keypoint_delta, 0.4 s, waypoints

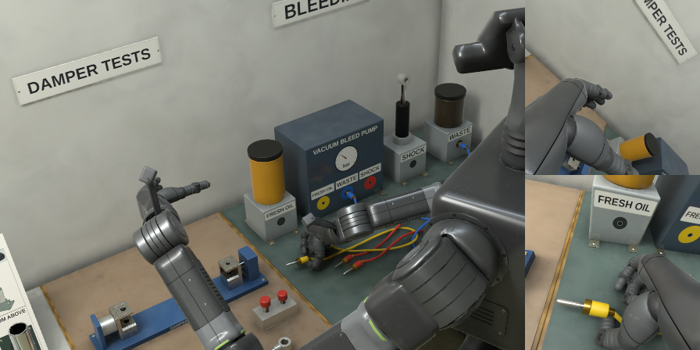R 15 1123 1324, -39 91 -10, -23 0 97, 20, tips 17 22 107, 17 70 108, 7 44 74, -10 41 66, -21 39 60. L -223 737 1119, 49 17 86, 87 -21 -45, 96, tips 15 12 123, 21 -106 124, 4 -106 125, -13 -107 122, -28 -104 102. Base. Camera 1124, -5 54 84, 100 8 0

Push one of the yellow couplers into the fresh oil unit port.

R500500500499500504501500495t500503500i500500500m500500500r500500499l500500500 L500500500500500500500500500 B500500500
